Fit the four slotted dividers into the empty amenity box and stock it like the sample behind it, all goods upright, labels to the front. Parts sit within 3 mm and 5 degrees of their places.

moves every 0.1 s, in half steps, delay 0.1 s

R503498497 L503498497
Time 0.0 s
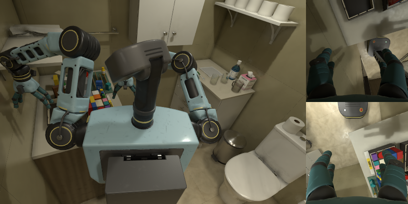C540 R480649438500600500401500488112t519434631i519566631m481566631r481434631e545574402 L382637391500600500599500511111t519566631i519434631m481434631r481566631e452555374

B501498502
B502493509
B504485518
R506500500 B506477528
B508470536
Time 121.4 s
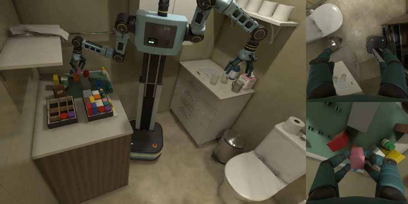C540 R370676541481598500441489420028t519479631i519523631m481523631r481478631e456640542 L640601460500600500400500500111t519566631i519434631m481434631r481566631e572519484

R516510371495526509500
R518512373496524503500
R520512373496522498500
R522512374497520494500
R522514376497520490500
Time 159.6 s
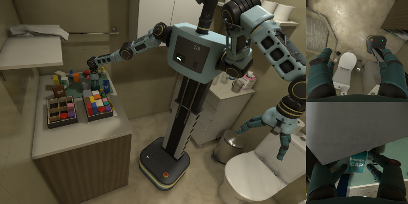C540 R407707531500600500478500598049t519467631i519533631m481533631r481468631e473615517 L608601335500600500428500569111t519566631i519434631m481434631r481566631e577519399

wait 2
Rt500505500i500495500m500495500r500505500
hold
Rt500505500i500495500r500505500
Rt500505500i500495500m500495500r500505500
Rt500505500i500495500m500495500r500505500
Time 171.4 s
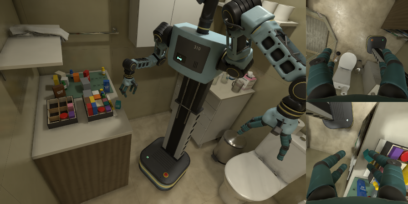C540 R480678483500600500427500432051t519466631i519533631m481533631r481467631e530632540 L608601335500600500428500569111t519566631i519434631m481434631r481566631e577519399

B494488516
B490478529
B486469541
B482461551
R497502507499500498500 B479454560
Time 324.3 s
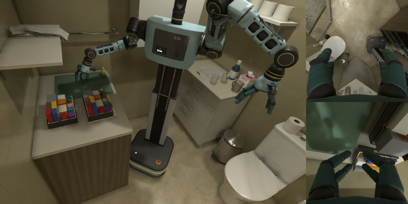C540 R388681509465588467567499426025t518479631i519521631m481520631r481480631e475617559 L626601385500600500406500535111t519566631i519434631m481434631r481566631e572518431

R532502632502546500500e585514486
R532500630502546500500e575508488
R532502630502548500500e562500493
R532500630502548500500e555504489
R532500630502546500500e547510480
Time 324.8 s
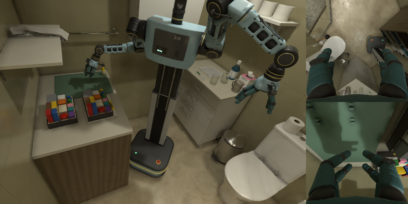C540 R395681540456588483535499406025t518479631i519521631m481521631r481480631e495619557 L626601385500600500406500535111t519566631i519434631m481434631r481566631e572518431

R531500628502546500500e539508482
R531500628502546500500e529500491
R529500629502546500500e520494499
R529500629502544500500e513494501
R528500625502544500500
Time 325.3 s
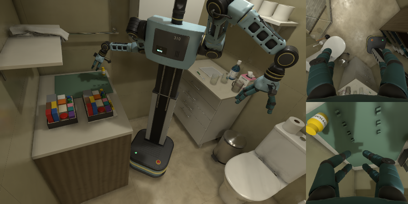C540 R401680568453588499502499400025t518479631i519521631m481521631r481480631e501619555 L626601385500600500406500535111t519566631i519434631m481434631r481566631e572518431

R525504611502540500500
R521508594502534500500
R514514565502524500500
R509516539500514500500
R504512517
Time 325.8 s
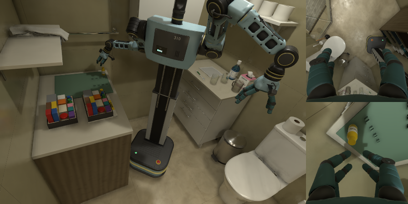C540 R405682589455588511477500403025t518479631i519521631m481521631r481480631e500618556 L626600385500600500406500535111t519566631i519434631m481434631r481566631e572518431

R502506508
hold
hold
R502500500
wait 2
R500500498
R500502498
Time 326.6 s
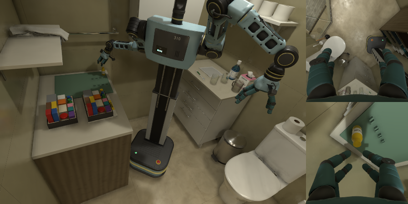C540 R406683591455588511475500403025t518479631i519521631m481521631r481480631e499618556 L626600385500600500406500535111t519566631i519434631m481434631r481566631e572518431

hold
hold
hold
R500510500502502501500t500496499i500504500m500504500r500495500
R500524500
R500538500t500497500
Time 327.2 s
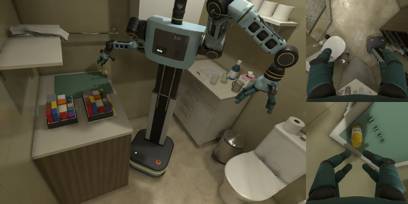C540 R405684591455588512475500403028t518477631i519522631m481522631r481478631e499619555 L626600385500600500406500535111t519566631i519434631m481434631r481566631e572518431

R498542500
R500538500
R500530500
hold
R502506500
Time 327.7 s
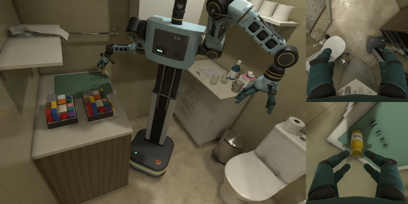C540 R405692591454588513474501403033t518475631i519524631m481525631r481475631e497621554 L626600385500600500406500535111t519566631i519434631m481434631r481566631e572518431

hold
R502500500
hold
Rt500506500i500494500m500494500r500505500
Rt500502500i500498500m500498500r500501500
Rt500505499i500492499m500493499r500507499
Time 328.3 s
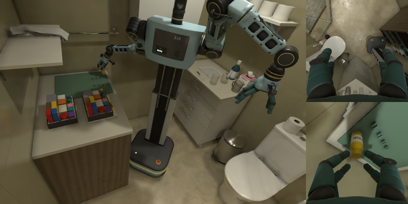C540 R405693591454588513474501403026t518479631i519522631m481522631r481477631e497621554 L626600385500600500406500535111t519566631i519434631m481434631r481566631e572518431

Rt500505500i500495500m500495500r500504500
Ri500495500
Rt500504500i500496500m500496500r500503500
Rt500499500i500501500m500496501r500503501
Rr500504501
hold
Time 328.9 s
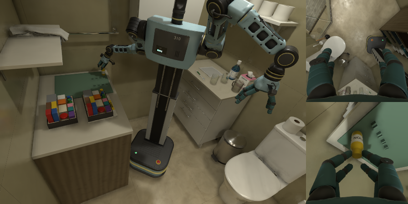C540 R405693591454588513474501403020t518482631i519518631m481516631r481483631e497621554 L626601385500600500406500535111t519566631i519434631m481434631r481566631e572518431

Rt500505498i500493498m500496498r500503498
Rt500509497i500488496m500492496r500507496
Rm500492496r500507497
Rt500507498
Ri500489496
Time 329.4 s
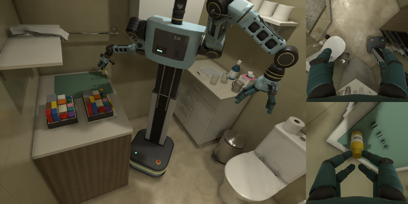C540 R405693591454588513474501403017t518484630i519517631m481508628r481490628e497621554 L626600385500600500406500535111t519566631i519434631m481434631r481566631e572518431

R500496500r500501500
R500480498
R498462492
R489450464500502500500e514498497
R477448429e512508489
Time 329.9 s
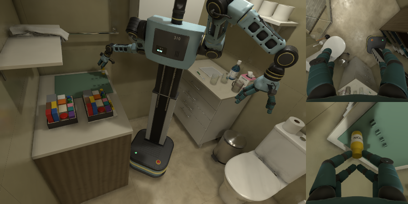C540 R405688589455588513474501403017t518484630i519517631m481507628r481491628e498620554 L626600385500600500406500535111t519566631i519434631m481434631r481566631e572518431

R465456397e503520479
R459468380
R457476375500502500500
R457480373
R457480373498502500500
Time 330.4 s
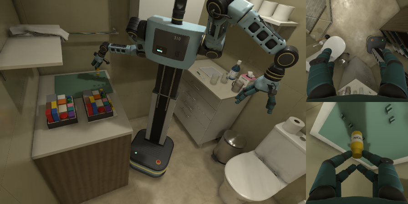C540 R397681567455588514473501404017t518484630i519517631m481507628r481491628e498624551 L626601385500600500406500535111t519566631i519434631m481434631r481566631e572518431

R455480373e460536462
R455480373498502500500
R457480373
R457478373
R457478373
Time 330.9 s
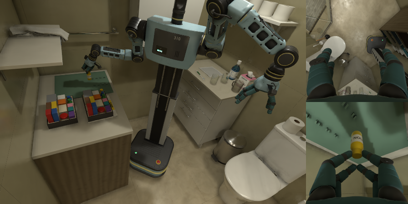C540 R388677539455588514471501404017t518484630i519517631m481507628r481491628e489632543 L626601385500600500406500535111t519566631i519434631m481434631r481566631e572518431

R457478375500502500500
R457480375
R457480375
R457480375e428514431
R457478375498502500500
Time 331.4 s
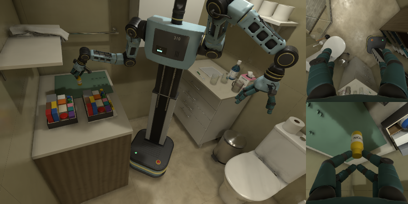C540 R378673512455588515470501405017t518484630i519517631m481507628r481491628e475636532 L626601385500600500406500535111t519566631i519434631m481434631r481566631e572518431

R460478378
R465482389
R470488409
R480500435
R488508460
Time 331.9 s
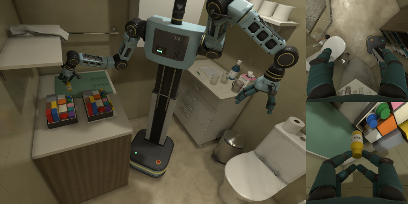C540 R369670486455588516469501405017t518484630i519517631m481507628r481491628e459637515 L626601385500600500406500535111t519566631i519434631m481434631r481566631e572518431

R495510481
hold
R502500500
hold
hold
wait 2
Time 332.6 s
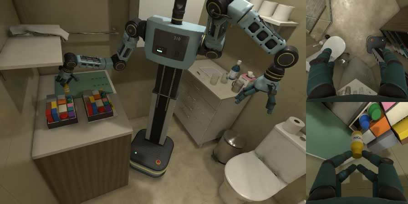C540 R368671483455588515469500405017t518484630i519517631m481507628r481491628e458637513 L626601385500600500406500535111t519566631i519434631m481434631r481566631e572518431

R503498503
hold
R503496503500502500500
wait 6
R502500501500496500500
R504504501500494502500
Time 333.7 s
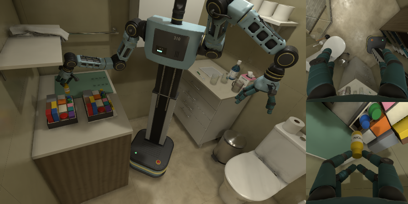C540 R368671484455588515469500405017t518484630i519517631m481507628r481491628e458637514 L626601385500600500406500535111t519566631i519434631m481434631r481566631e572518431

R504516501
R504526501
R502530501
R502526501
R502524501
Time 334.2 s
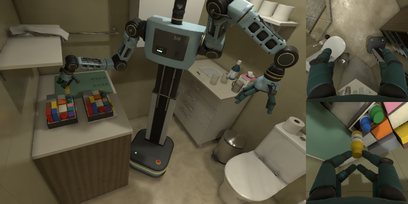C540 R369676483454588514471501404017t518484630i519517631m481507628r481491628e459637514 L626601385500600500406500535111t519566631i519434631m481434631r481566631e572518431

R504522501498500500500
R504524499
R505526497
R503524497
R504522499
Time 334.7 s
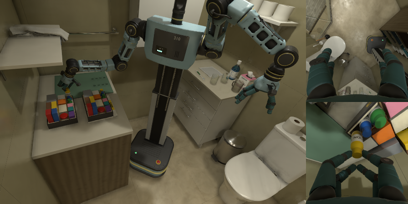C540 R369682483454588514471500404017t518484630i519517631m481507628r481491628e460637514 L626601385500600500406500535111t519566631i519434631m481434631r481566631e572518431

R502522500
R502526501
R502532501
R501538504
R501538504
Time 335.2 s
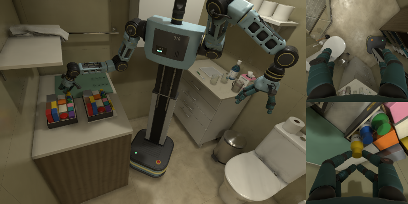C540 R369688483454588514471500404017t518484630i519517631m481507628r481491628e461638513 L626601385500600500406500535111t519566631i519434631m481434631r481566631e572518431

R501532504
R502518501
hold
hold
hold
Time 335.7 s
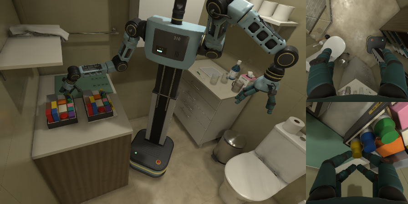C540 R369693483454588514471500404017t518484630i519517631m481507628r481491628e461638513 L626601385500600500406500535111t519566631i519434631m481434631r481566631e572518431

R502502501t500503499i500494498
Rt501500500i500499500
Rt500498500i500502500m500502500r500498500
R500498502t500496500i500504500m500505500r500495500
R500492502t500494500i500506500m500511501r500491501
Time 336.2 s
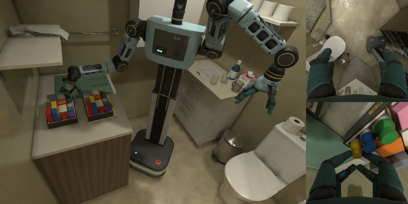C540 R369693483454588514471500404021t519481631i519519631m481508628r481490628e461638513 L626601385500600500406500535111t519566631i519434631m481434631r481566631e572518431

R500482502t500494500i500506500m500512502r500490502
R502470501t500498500i500503500m500510502r500491502
R502460501m500507502
R502452501r500496501
R500454502m500503501
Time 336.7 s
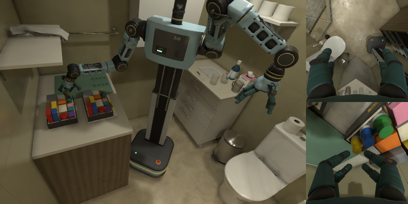C540 R369687483454588514471500404030t519477631i519523631m481521630r481479630e461638514 L626601385500600500406500535111t519566631i519434631m481434631r481566631e572518431

R500468502m500502501
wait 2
R502498501
hold
R504496501500498500500t500493500i500506500m500507500r500493500
R512486497500492500500t500481500i500518500m500519500r500481500
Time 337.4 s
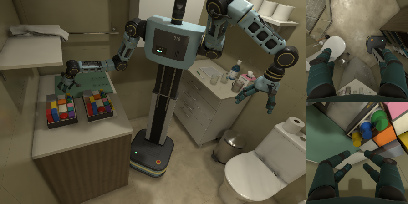C540 R369683483454588514471500404030t519478631i519523631m481523631r481478631e460637514 L626601385500600500406500535111t519566631i519434631m481434631r481566631e572518431

R521472495500486500500t500470500i500529500m500530500r500470500
R538452489500474500500t500471500i500530500m500530500r500470500
R555436482500464498500
R572428476500454498500
R585430469501448498500e540500546
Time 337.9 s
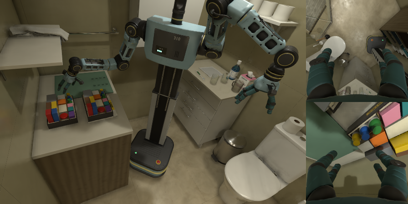C540 R376675481453588506487500401096t519443631i519555631m481555632r481445631e465638521 L626601385500600500406500535111t519566631i519434631m481434631r481566631e572518431

R594442465502446500500r500498500
R595452460500446500500
R586462465500452498500
R573470470500460498500
R554480479500472498500
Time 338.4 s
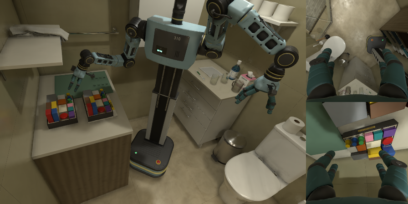C540 R393664473453588490522501402100t519442631i519558631m481558631r481442631e472637529 L626601385500600500406500535111t519566631i519434631m481434631r481566631e572518431

R537486485500480498500
R521492493
R510496498500494500500
hold
hold
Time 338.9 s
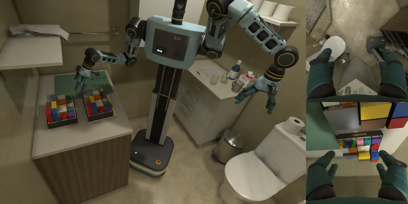C540 R401661470456588484536500407100t519442631i519558631m481558631r481442631e474636532 L626601385500600500406500535111t519566631i519434631m481434631r481566631e572518431

hold
hold
hold
hold
hold
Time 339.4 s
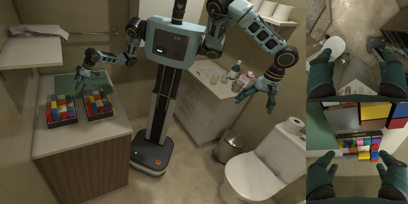C540 R401661470456588483536501407100t519442631i519558631m481558631r481442631e474636532 L626601385500600500406500535111t519566631i519434631m481434631r481566631e572518431

hold
hold
